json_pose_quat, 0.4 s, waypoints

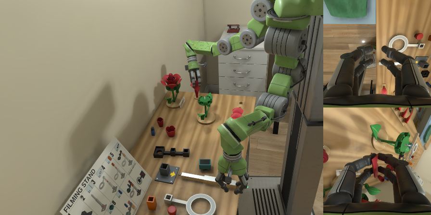R 448 -375 165, -13 62 -78, -19 75 63, 0, tips 18 -7 145, 18 7 146, -18 7 146, -18 -6 146. L 282 496 255, 0 0 -100, 97 -23 0, 18, tips 18 17 146, 18 -17 147, -18 -17 147, -18 17 147. Base. Camera 327 1185 1094, 19 -80 -56, -98 -14 -14
{"right": {"position": [0.448, -0.375, 0.165], "rotation": [0.029, 0.113, -0.936, -0.333], "gripper": 0.000, "thumb": [0.018, -0.007, 0.145], "index": [0.018, 0.007, 0.146], "middle": [-0.018, 0.007, 0.146], "ring": [-0.018, -0.006, 0.146]}, "left": {"position": [0.282, 0.496, 0.255], "rotation": [0.002, -0.785, -0.619, 0.000], "gripper": 0.018, "thumb": [0.018, 0.017, 0.146], "index": [0.018, -0.017, 0.147], "middle": [-0.018, -0.017, 0.147], "ring": [-0.018, 0.017, 0.147]}, "base": [0.000, 0.000, 0.000]}

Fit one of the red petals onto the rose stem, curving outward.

{"right": {"position": [0.432, -0.290, 0.212], "rotation": [0.000, 0.264, -0.903, -0.338], "thumb": [0.018, 0.013, 0.133], "index": [0.018, -0.024, 0.126], "middle": [-0.018, -0.023, 0.126], "ring": [-0.018, 0.024, 0.126]}, "left": {"position": [0.280, 0.497, 0.255], "rotation": [0.001, -0.785, -0.619, 0.000]}}
